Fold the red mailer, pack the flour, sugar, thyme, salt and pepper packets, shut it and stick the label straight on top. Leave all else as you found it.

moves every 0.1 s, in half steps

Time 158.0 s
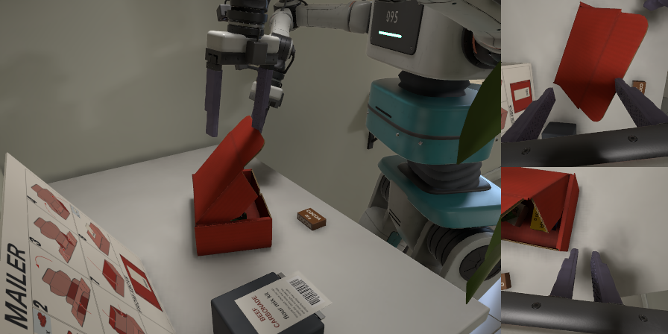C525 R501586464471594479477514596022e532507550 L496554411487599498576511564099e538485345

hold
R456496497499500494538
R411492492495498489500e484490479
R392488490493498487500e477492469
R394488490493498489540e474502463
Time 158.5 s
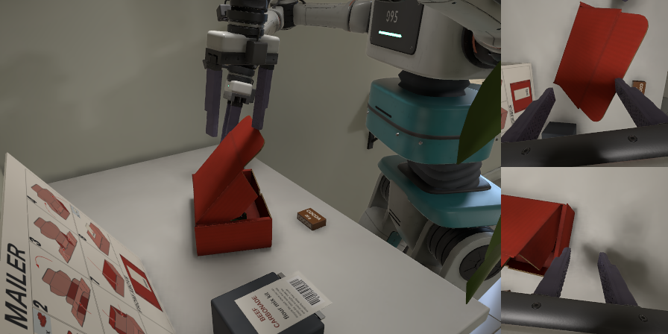C525 R483584462479595476478519596056e529506546 L496554411487599498576511565099e538485345

R399490485493498489540e470508454
R405492475495498489540e464510439
R418496453495500489526e459514422
R433502433495500489500e460514407
R450508416496500491500
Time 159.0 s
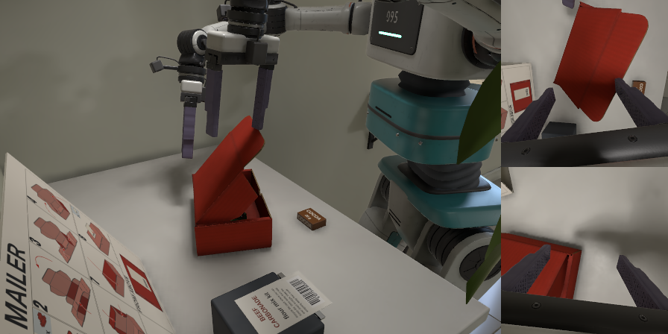C525 R462583452490595471479527594110e519509527 L496554411487599498576511564099e538485345

R464514408496500493500
R486528405499500494500
R503538406
R516544411500500500500
R521546422500500500500
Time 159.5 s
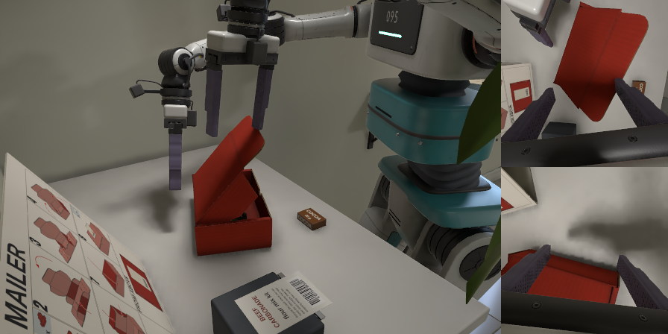C525 R461592425496595469480529593110e515515501 L496554411487599498576511564099e538485345

R523544445
R522538465500502500500
R519528485
R515518494 L498502500499500502500
R509510502 L504508499498500509500
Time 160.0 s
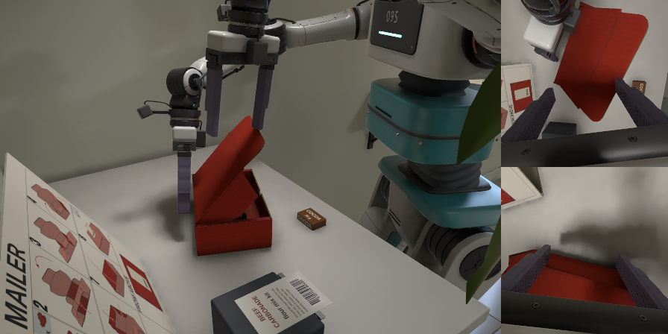C525 R466600418495595469481529594110e515520495 L496554411486599498575512564099e538485345

R504504501 L512514499498500515500
R502502500 L514512498497500519500
L515508500495500522500
L515510502495500522500
L515512502495500520500
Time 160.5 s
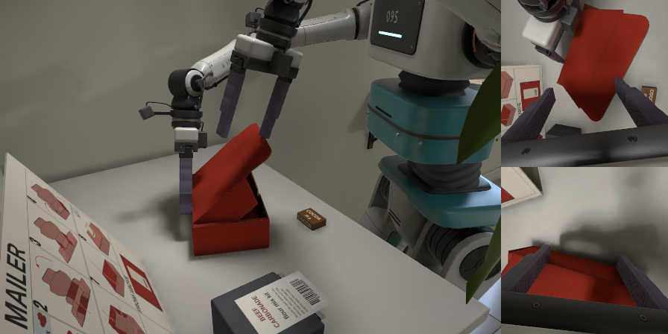C525 R466600418495595469481529594110e515520496 L500556412467594495572528564099e540484343

L513512501497500513500
R500500500 L508512500498502507500
L504514501
L502516500499500502500
L498516499498498507500
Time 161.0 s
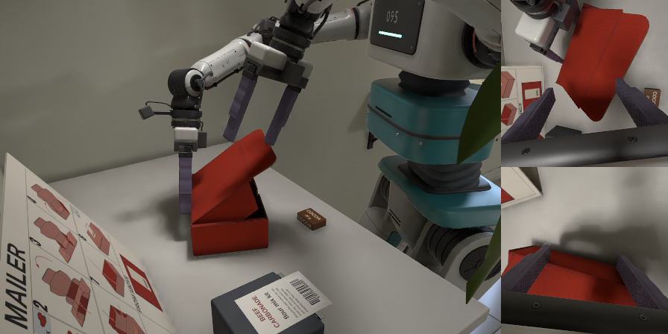C525 R466600418495595469481529594110e515520496 L503559412462592494570533563100e540484343

L495516497497498511500
L493520498495500514500
L493524498496498517500
L491532496495498520500
L486538493495498520500
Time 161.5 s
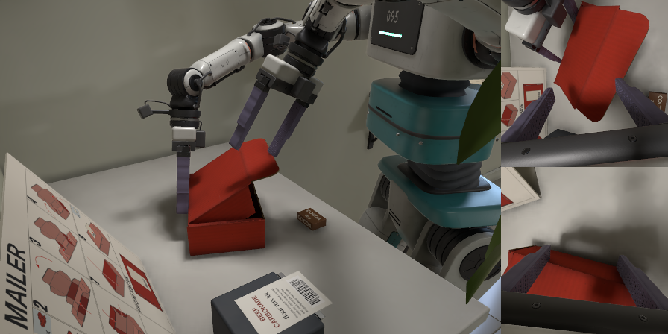C525 R464600419494595469482529594110e515520496 L505565412452588493567542561100e539485345

L478544487496496517500
L477546481498496507500
L479550481502496475500
L476550486506498445500
L477546491508498444500
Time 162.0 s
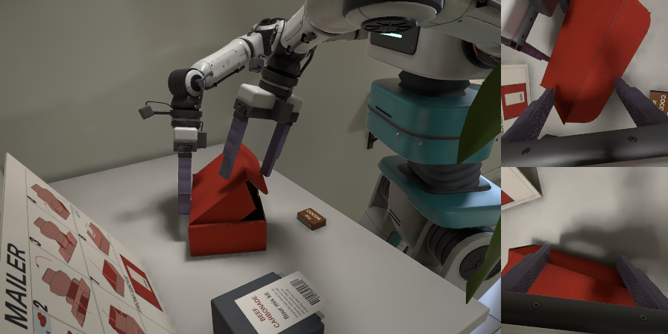C525 R466600418495595469482529594110e515520496 L500578409473596495574524563100e538492343

L483538496507500461500
L489524499503500481500
hold
hold
R504500499500504498500 L485512498500506494500
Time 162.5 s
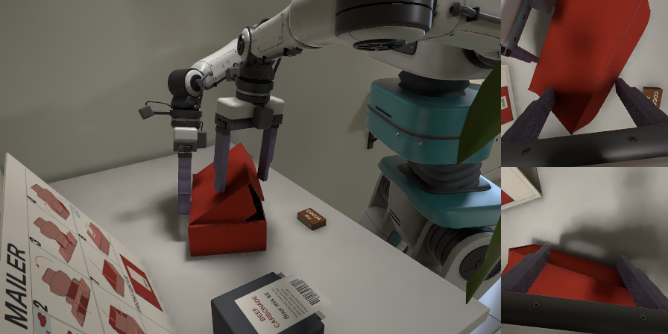C525 R466600418495595469482529594110e515520496 L498582409487599498577512563100e536497344

R502500500500508498500 L474522496502510485500
R502500500500506500500 L474520496503508489500
L481516499501502496500
R504502499 L487518499499500502500
L494520500500500508500
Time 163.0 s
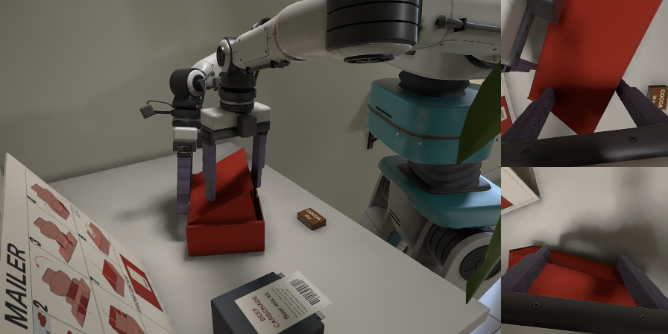C525 R465600418493595469486530595110e515520496 L494586409493600498581507559100e534500346

L500520500500498515500
L502520500500498516500
L506516500501498506500e503496495
L511512501503498495500
L517510502502498485500
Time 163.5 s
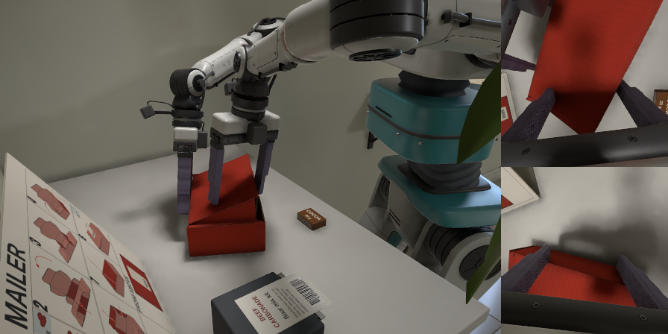C525 R466600418494595469486530594110e515520496 L496589409486599497580513559100e535499345

R498498500 L521512503505498478500
R486482503 L524516504506498482500
R475464508 L526518504505498488500
R476450521 L523520502504498491500
R484442533 L519522501502498493500
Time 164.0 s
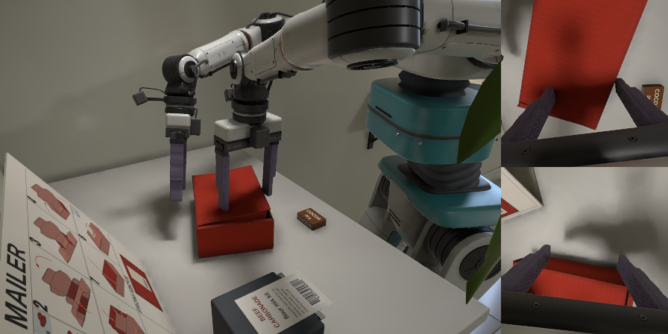C525 R462592421494595469486530594110e515517497 L501592409495600499580505559099e535501345

R491438546 L515520502
R497438554502500500500 L511518501
R501444560 L507520502
R506452564502500500500 L506520500
R513464573504500499500 L506520500
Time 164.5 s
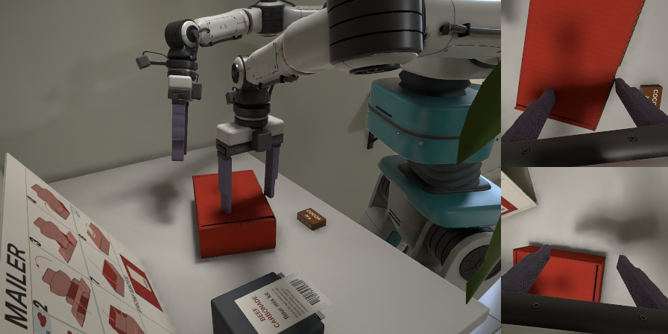C525 R462576437493595471486528595110e515508512 L502593410495600500580504560099e535503345

R518476580506500500500e513474567 L506516500
R521484583508502500500e520474569 L509492496
R524486585508502500500 L512464491498496499500
R524488578508500498500 L512432481500490502500
R519488567508500498500 L516420473500486502500
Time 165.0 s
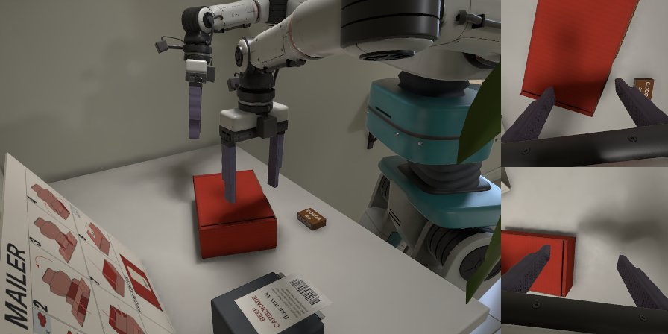C525 R468572459492597477487522597110e521502531 L504583406495600500577504563099e537499341

R514492546 L520422472500486500500
R506496525 L519430477500486500500
R503500512502500500500 L513452484500488500500
L506474492
L503490495500498498500
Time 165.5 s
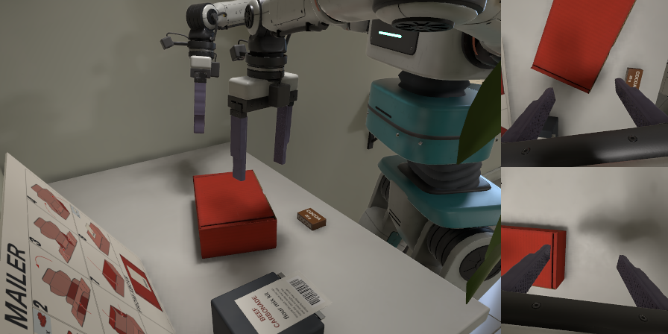C525 R470571464492598479487520597110e523501536 L508570402495600500571504570099e543492335

hold
hold
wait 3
B496500500
B483500500
B467500500
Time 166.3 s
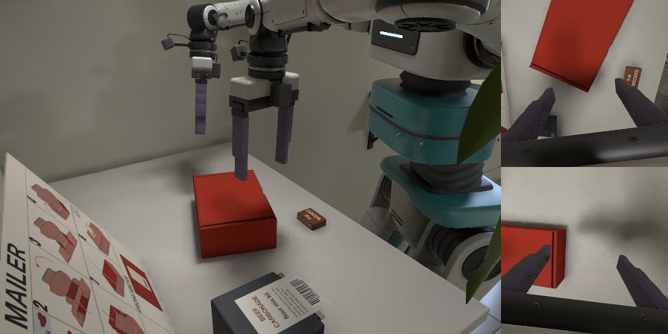C525 R472572464493598479487520597110e526501536 L510570402496600499571503571099e546491335

B455500500
B453500500
B459500500
B472500500
hold
